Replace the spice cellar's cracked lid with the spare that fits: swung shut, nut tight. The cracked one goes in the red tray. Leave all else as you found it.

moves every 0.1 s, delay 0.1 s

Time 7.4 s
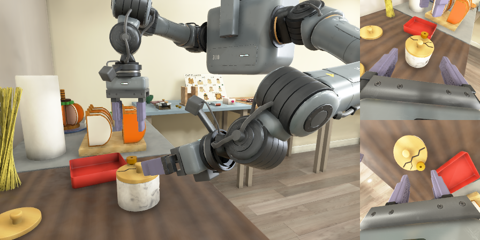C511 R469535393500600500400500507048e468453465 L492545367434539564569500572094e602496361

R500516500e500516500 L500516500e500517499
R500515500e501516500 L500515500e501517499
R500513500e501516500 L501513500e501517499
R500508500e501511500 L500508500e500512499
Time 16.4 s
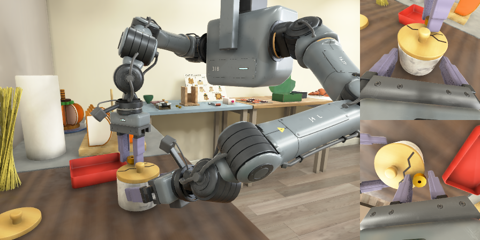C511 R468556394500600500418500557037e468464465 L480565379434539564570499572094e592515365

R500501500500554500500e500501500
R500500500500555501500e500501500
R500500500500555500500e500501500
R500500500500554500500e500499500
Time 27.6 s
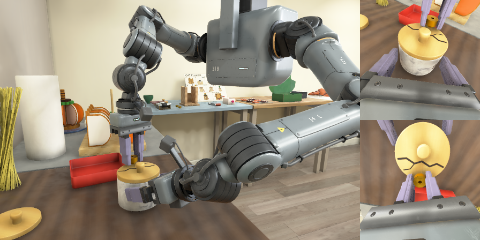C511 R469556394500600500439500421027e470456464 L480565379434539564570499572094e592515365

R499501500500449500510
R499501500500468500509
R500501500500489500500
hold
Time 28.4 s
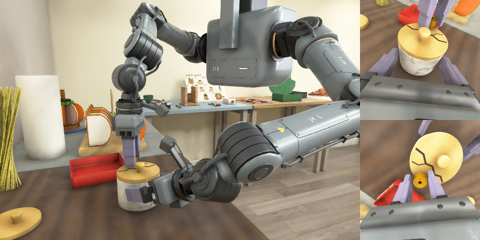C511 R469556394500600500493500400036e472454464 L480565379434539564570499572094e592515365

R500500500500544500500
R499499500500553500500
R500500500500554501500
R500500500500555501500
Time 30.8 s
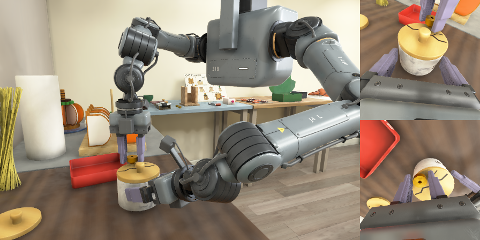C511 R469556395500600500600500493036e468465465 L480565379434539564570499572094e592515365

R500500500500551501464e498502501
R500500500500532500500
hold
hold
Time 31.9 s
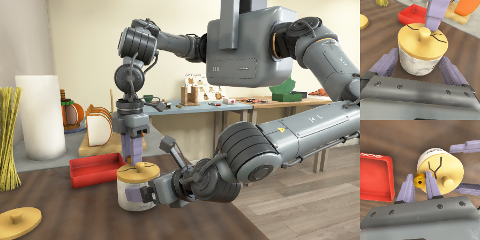C511 R469556395500600500575500434027e467466465 L480565379434539564570499572094e592515365

R500500500500446500500e504484499
R500500500500445500500
R500500500500445500500
R500500500500446500500
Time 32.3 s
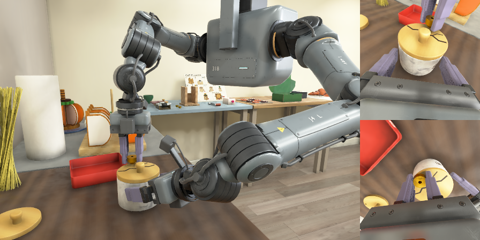C511 R469556395500600500600501499027e469460465 L480565379434539564570499572094e592515365

R500500500500446500500e503494499
R500500500500445500500
R501500500500445500500e501500499
R501500500501446500500e501502499
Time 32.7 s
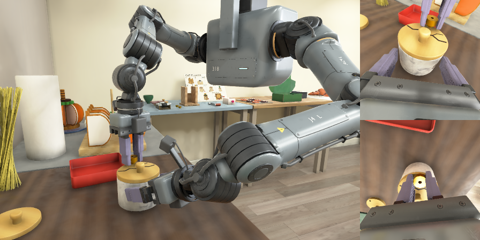C511 R469556395500600500560500580027e470456464 L480565379434539564570499572094e592515365

R500500500501446500500e501502499
R500500500500445500500e500500500
R500500500500445500500e499499501
R500500500500446500500e500499500
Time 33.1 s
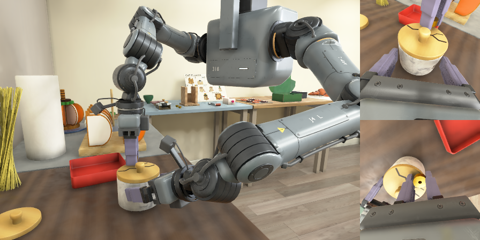C511 R469556395499600500491500600027e470457464 L480565379434539564570499572094e592515365

R500500500500446499500e500500500
R500500500500445500500e499502500
R500500500500445500500e499502500
R500500500500446500500e500499500
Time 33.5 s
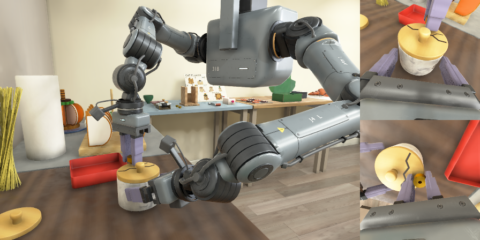C511 R469556395500600500415500552027e470457464 L480565379434539564570499572094e592515365

R500500500500445500500e500500500
R500500500500445500500e502498499
R500500500501445500500e501499500
R500500500500445500500e500500500
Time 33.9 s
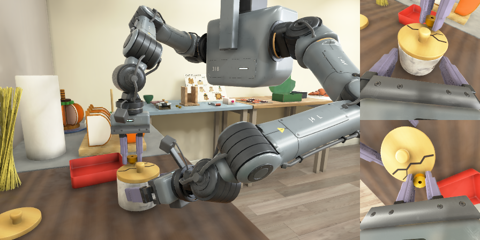C511 R469556394500600500404500472027e470456464 L480565379434539564570499572094e592515365

R500500500500446500500e499499501
R500500501500446500500e500502499
R500500500500445500500
R500500500500449500500
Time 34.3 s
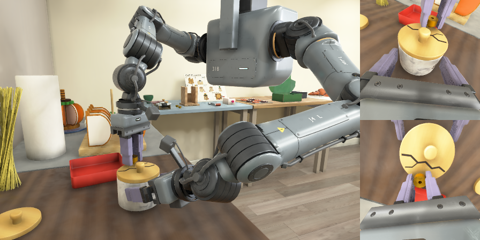C511 R469556395500600500447500415027e470457464 L480565379434539564570499572094e592515365

R500498500500468500500
R500495500
hold
R500498500500500500500
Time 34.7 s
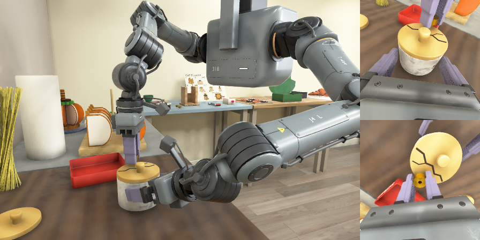C511 R469555395500600500494500400027e472453464 L480565379434539564570499572094e592515365

R500500500
hold
R500498500 L501499499
R500491500 L504491497
R500484501 L506481494
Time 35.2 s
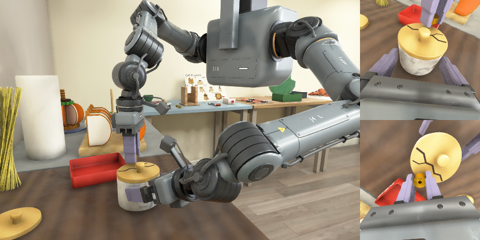C511 R469554395500600500494500400027e472452464 L480565379434539564570499572094e592515365

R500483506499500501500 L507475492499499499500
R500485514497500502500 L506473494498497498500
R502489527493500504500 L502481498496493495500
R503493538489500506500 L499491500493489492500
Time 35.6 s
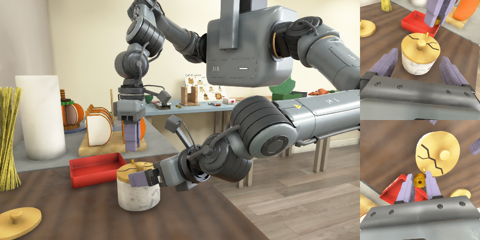C511 R469547399497600496494496400027e469446469 L483554376433542561567499574094e598511363

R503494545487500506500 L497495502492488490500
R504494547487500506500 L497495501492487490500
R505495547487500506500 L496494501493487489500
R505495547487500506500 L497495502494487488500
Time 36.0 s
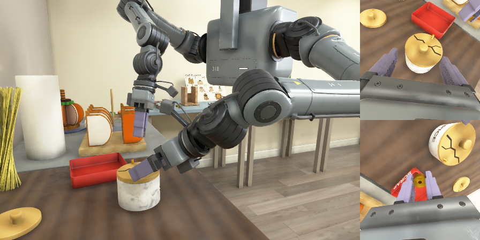C511 R470544418487596476495475403027e454437489 L482551377431559542552500586094e603509362

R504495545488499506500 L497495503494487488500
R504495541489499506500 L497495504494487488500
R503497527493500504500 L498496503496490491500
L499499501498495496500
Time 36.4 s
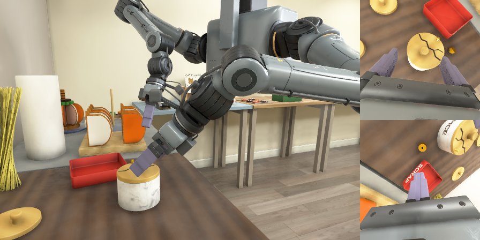C511 R472542435480589460498459409000e447434507 L481549378436572525536499593094e599507361

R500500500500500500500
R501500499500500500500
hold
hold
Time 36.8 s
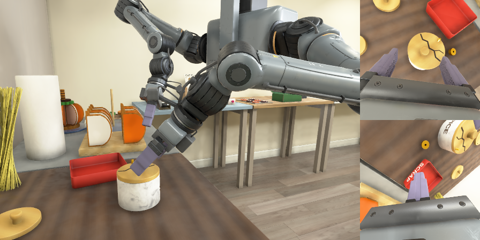C511 R472542438479588458499457410000e446434509 L480549378437575521531500595094e597507361

hold
hold
R501505494503500498540
R501512487506500497540
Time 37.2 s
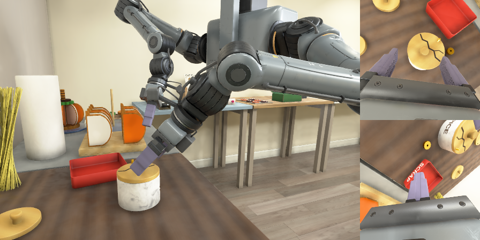C511 R472542438479589459499457410000e446434509 L480549378437575521531500595094e597507361

R501518479510500495540
R502523473513500493540
R502526470515500492534
R503527469515500492500
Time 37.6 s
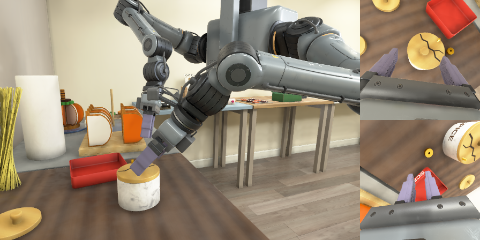C511 R473551428487596474495474404032e448439498 L480549378437575521531500595094e597507361

R503525470514500493500
R502523473513500493500
R502517479510500495500
R501511485506500497500
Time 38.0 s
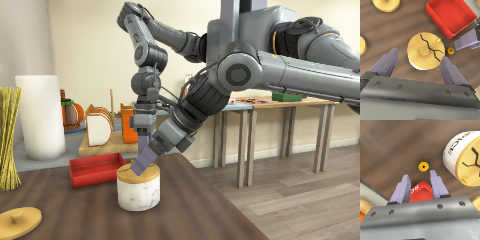C511 R474562415498600495494495400044e456449480 L480549378437575521531500595094e597507361

R500505493503500498500
hold
hold
hold
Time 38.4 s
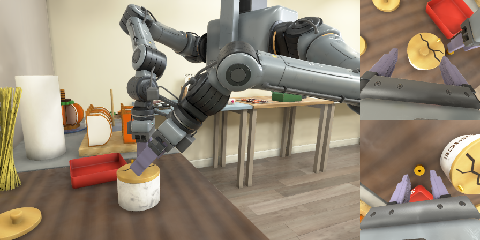C511 R474563413500600500494500400044e460453474 L480549378437575521531500595094e597507361

R500503500500496500492
R500507500500492500500
R500510500500488500500
R501512500500485500500
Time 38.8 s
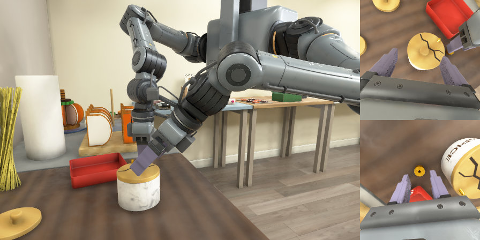C511 R474565413500600500502500400044e460453474 L480549378437575521531500595094e597507361

R501516501500487500500
R500518500500492501500
R500517500500496501500
R501515500
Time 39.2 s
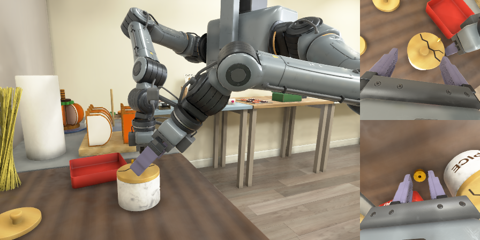C511 R474573413500600500518500402036e462456471 L480549378437575521531500595094e597507361

R500510500
R499505500500500500464
hold
hold
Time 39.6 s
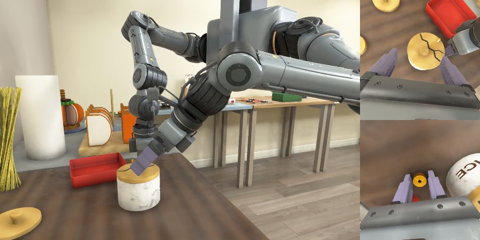C511 R474576413500600500519500402036e462459470 L480549378437575521531500595094e597507361

hold
R500500500500501500500
hold
hold
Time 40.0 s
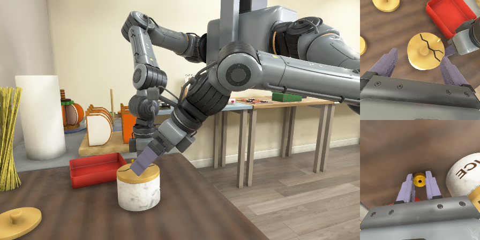C511 R474576413500600500518500402027e462460470 L480549378437575521531500595094e597507361

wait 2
R500490500 L500492500
R500481502499500500500 L500485500
R499476508495501501500 L499485501499497498500
R499473517491503503500 L498490503498494495500
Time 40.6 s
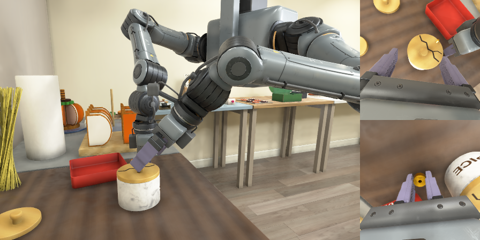C511 R475572413500600499518499402027e461456472 L480546378437575521531500595094e596505360

R498470526488505504500 L497496504498492492500
R497468531485505505500 L498499503498490490500e474488498
R497466532484505506500e482470547 L498500503498489489500e473481496
R498466532484506506500e487472545 L499500503498488488500e471478497
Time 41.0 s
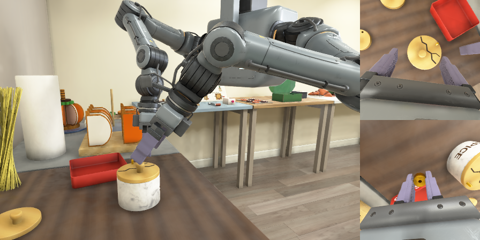C511 R473559423493598481513482402027e451445488 L480543380444582512520500598094e589502359

R498468532486506506500 L500500503499488488500e468478500
R498470530487505506500e489488541 L499500504499489488500e469477501
R498477523490504505500e488500534 L499501504499490489500e471477502
R499485515493503504500 L499500504500491491500e475477503
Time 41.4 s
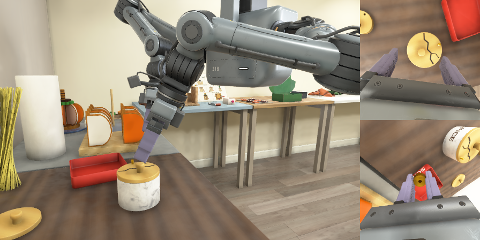C511 R472545437482590461507461408027e446435508 L479543381459591501502499600094e576492359

R500493507496501502500 L500500502500492492500e480480503
L500499501500495495500e487484502
L500500501500498498500
L500500500500499499500
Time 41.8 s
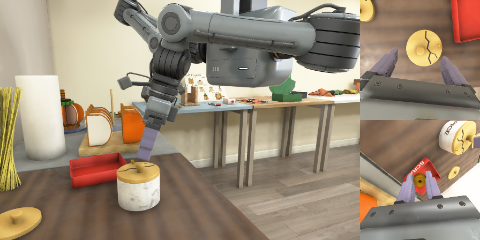C511 R472540441478586455507455411027e444435514 L479543382469595497491500600094e567484360

hold
hold
L497508501500500500460e499497500
L495515501500500500460e499496500
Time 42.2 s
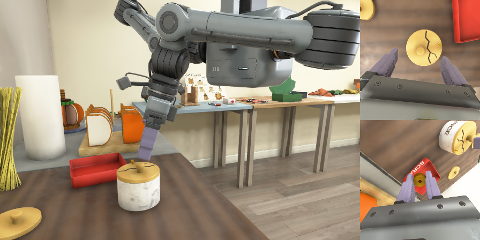C511 R472540441478586455507455411027e444435514 L479543382470595497490500599094e567483360

L494517500500501500460e498493500
L494517500e498493500
L495515499500500500460e496494501
L496513499500500500460e497496501
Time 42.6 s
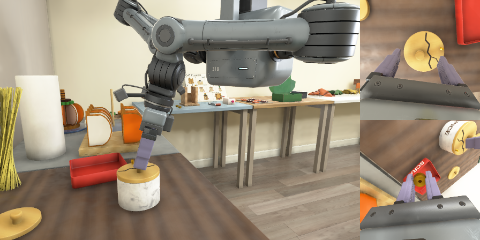C511 R472541441478586455507455411027e444435513 L476551382470595497491500600076e565480360

L498508500500500501460e499496500
L499502500500500501460e499497500
L500500500500500500468
hold
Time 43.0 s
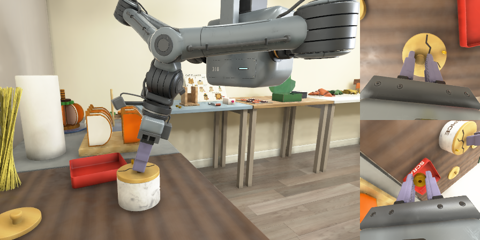C511 R472541441478586455507455411027e444435513 L475554382470595497490500600025e564479360

hold
L500493500
L500486500
L500482500e501487499
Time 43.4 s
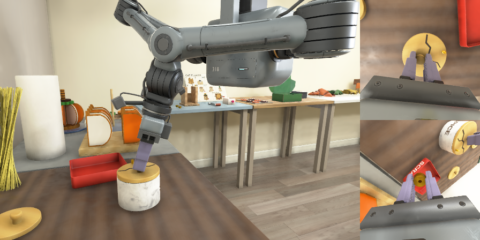C511 R472541441478586455507455411027e444435514 L475553382470595497490500600020e564478360

L500482500e499481499
L500482500e501482499
L500482500e499483501
L500483500e501483500
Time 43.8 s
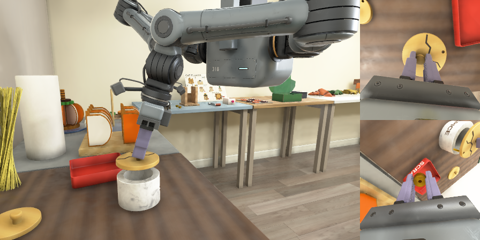C511 R472541441478586455507455411027e444435514 L475545382470595497490500600020e564472360

L500486500e500484501
L500493500
L500498500
hold
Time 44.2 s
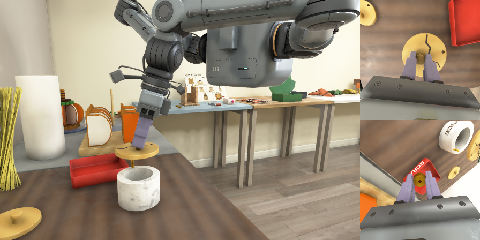C511 R472541441478586455507455411027e444435513 L475540382470595497490500600020e564465360

hold
L500500500
R500500499 B500500499
R501500498 B500500497
R502500496500499500500 B500500494
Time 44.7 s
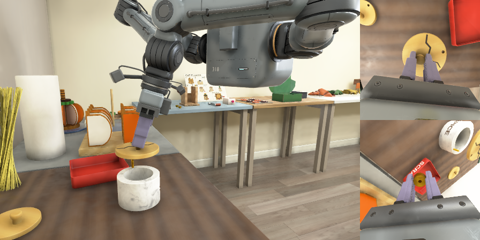C511 R472541441478586455507455411027e444435514 L475540382470595497490500600020e564465360

R503499494500498500500 B500500492
R504499493500498500500 B500500490
R504500492500497500500 B500500487
R505500491500497500500 B500500485
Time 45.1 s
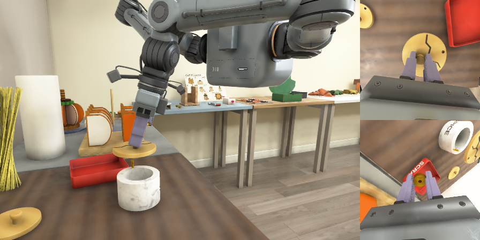C511 R472540441478586455506455411027e445435514 L473540384470595498493500600020e561465360

R506500490500497500500 B500500484
R507500488500496500500 B500500483
R507500487500496500500 B500500481
R507500487500496500500 B500500479
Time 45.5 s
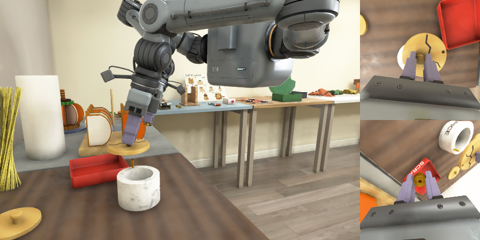C511 R472540441478587455507455411027e447436517 L467540389470595499498500600020e555465361

R508500486500496500500 B500500478
R509500485500495500500 B500500478
R508499485500495500500 B500500478
R508499485500495500500 B500500477
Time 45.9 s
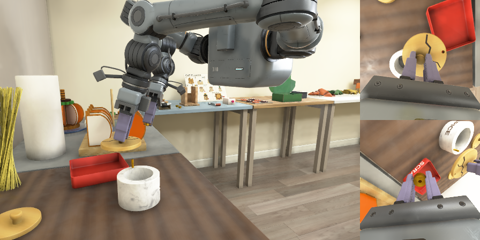C511 R472541441478587455507456411027e450437519 L461540396470595501504500600020e546465362

R509500486500496500500 B500500477
R508500486499496500500 B500500477
R508500485499495500500e503499489 B500500477
R508500485500495500500 B500500478
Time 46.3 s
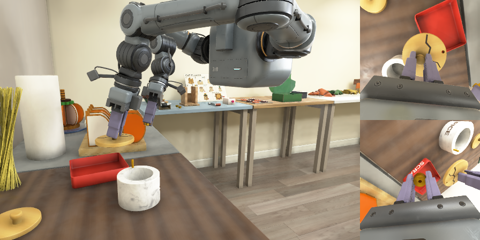C511 R472540441478586455507455411027e453437522 L454540403470595503511500599020e537465363

R508500487500496500500 B500500479
R507500488500496500500 B500500480
R506499488500496500500 B500500482
R506499489500497500500 B500500483
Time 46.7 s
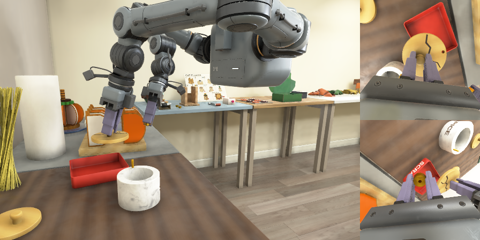C511 R472541441478586455507455411027e456437525 L449540411470595505518500598020e528465365

R506500490500497500500 B500500485
R505500491500497500500 B500500487
R504500493 B500500489
R503500494500499500500 B500500491
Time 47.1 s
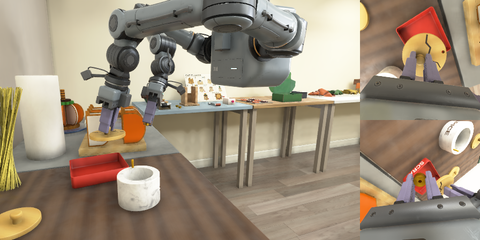C511 R472540441478586455507455411027e458438526 L445540417470595507523500597020e522465367

R502500496500498500500 B500500493
R501499497 B500500495
hold
hold
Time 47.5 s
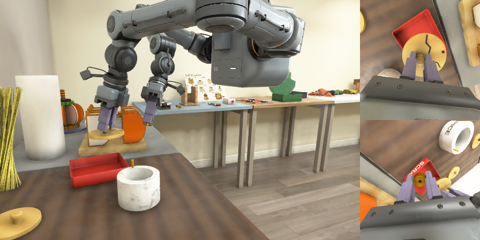C511 R472540441478587455507455411027e459438527 L443540419471595507525500597020e520465368

L498507500500497500500
L495515500500494500500
L492524501500490500500
L489530500500487500500
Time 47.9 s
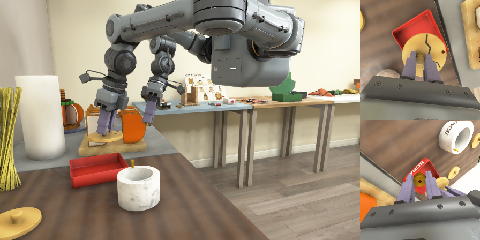C511 R472540441478587455507456411027e459438527 L442543419471595506521500598020e518467369

L489533500500486500500
L489531499500487501500
L492524500500490501500
L495515500500493500500
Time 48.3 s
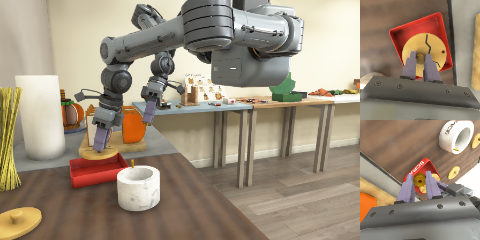C511 R472540441478587455507456411027e459438527 L437557419470595500501500600020e514475374

L497507500500496500500
hold
hold
hold
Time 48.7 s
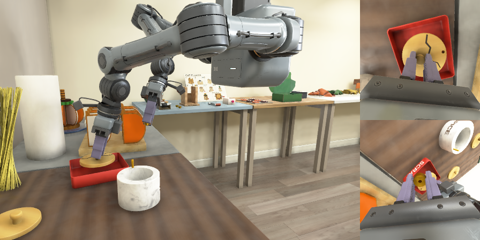C511 R472540441478587455507456411027e459438527 L436561419470595498493500600020e512477376

L500508500
L500516500
L501520500
L500518500
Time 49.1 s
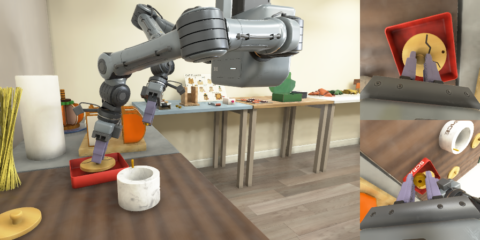C511 R472540441478587455507456411027e459438527 L436566419470595498494500600020e512479376

L500514500
L500509500500500500517
L500504500
hold
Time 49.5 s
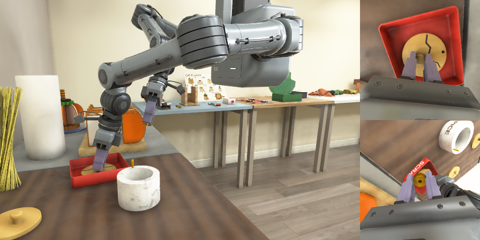C511 R472540441478587455507456411027e459438527 L436571419470595498494500600020e512482377

hold
hold
hold
hold
